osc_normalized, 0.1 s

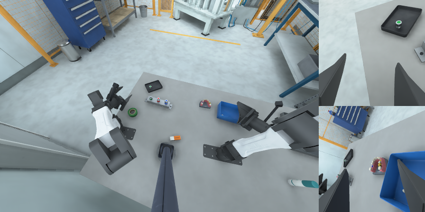R 316 -360 981, 70 67 -27, 35 -64 -69, 75. L 288 316 953, 87 -19 -45, -38 -84 -38, 75. Camera -93 15 1481, 52 11 -85, 22 -98 0

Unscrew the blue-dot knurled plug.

[0.000, 0.000, 0.000, 0.000, 0.000, 0.000, -1.00, 0.000, -0.010, -0.002, 0.031, -0.002, -0.027, -1.00]
